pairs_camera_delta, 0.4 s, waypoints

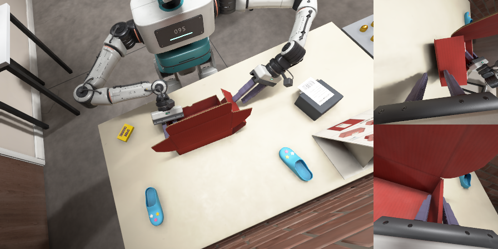R -50 94 882, 22 95 23, -94 27 -21, 30. L 229 -108 870, -54 54 65, -78 -2 -63, 53. Base. Camera 1673, -17 -39 -91

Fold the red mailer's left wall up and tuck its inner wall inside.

R: position x=-2 y=+12 z=+10 rotation rx=-2.5 ry=+0.1 rz=+0.8 | L: position x=-35 y=+36 z=-23 rotation rx=-8.4 ry=+2.6 rz=-8.3 grip=+1
